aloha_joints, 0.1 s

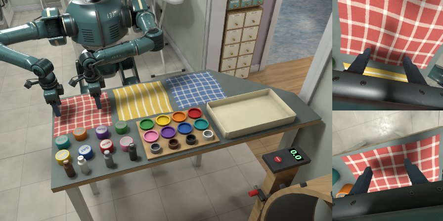R joints 109 57 -113 112 -84 80 -35, 421 -257 57, 0 -1 -100, -100 3 0, 70. L joints 91 0 -93 82 92 -88 -11, 424 -82 53, 0 0 -100, -100 4 0, 71. Torso joints 290. Base. Camera 1404 -50 822, -71 21 -67, 30 95 -2
[1.595, 0.004, -1.615, 1.426, 1.603, -1.535, -0.187, 0.64, 1.901, 0.993, -1.977, 1.963, -1.458, 1.396, -0.616, 0.64, 0.290, 0.000, 0.000, 0.000]

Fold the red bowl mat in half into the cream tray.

[1.586, 0.005, -1.622, 1.428, 1.595, -1.526, -0.185, 0.64, 1.887, 0.993, -1.983, 1.966, -1.471, 1.383, -0.611, 0.64, 0.290, 0.000, 0.000, 0.000]
